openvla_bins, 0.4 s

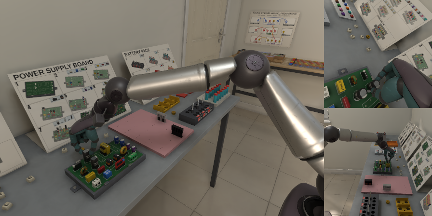R -241 137 620, -4 89 45, -100 -6 2, 8, tips 15 32 124, 15 63 126, 7 45 63, -10 43 56, -22 42 51. Base. Camera 1251, 2 -89 -45

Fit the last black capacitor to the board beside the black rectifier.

129 130 129 130 128 127 0 128 128 128 128 128 128 128 128 128 128 128 128 128 128 128 128 128 128
